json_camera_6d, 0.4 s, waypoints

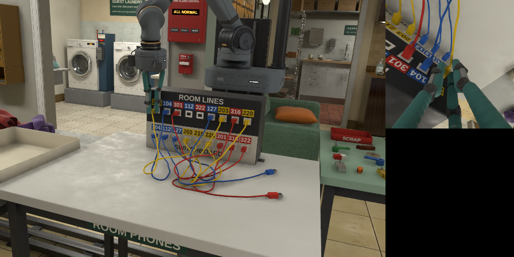R -139 -67 1140, -3 93 37, -46 32 -83, 18. Base. Camera 396, 5 -96 -26
{"arm": {"position": [-0.139, -0.067, 1.140], "rotation": [0.887, 0.198, -0.417, -0.461, 0.317, -0.829], "gripper": 0.018}, "base": [0.000, 0.000, 0.000]}

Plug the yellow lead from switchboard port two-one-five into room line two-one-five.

{"arm": {"position": [-0.136, -0.070, 1.144], "rotation": [0.887, 0.193, -0.419, -0.460, 0.321, -0.828], "gripper": 0.009}, "base": [0.000, 0.000, 0.000]}
